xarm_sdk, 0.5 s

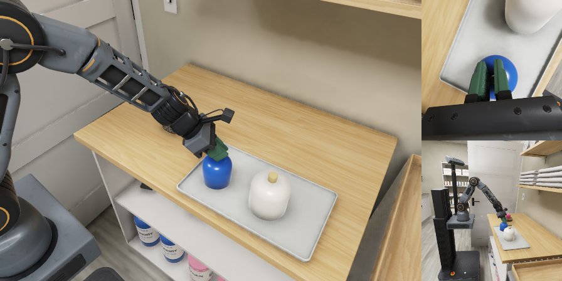R 519 -195 109, 39 -51 -77, -79 -62 1, 11. Camera 80 -529 648, 57 47 -67, 64 -77 0
arm.set_servo_cartesian([519.4, -195.4, 108.8, 179.5, -39.8, -51.4])
arm.set_gripper_position(96)

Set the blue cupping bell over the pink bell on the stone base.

arm.set_servo_cartesian([524.3, -184.6, 146.4, 179.5, -39.7, -49.4])
arm.set_gripper_position(0)
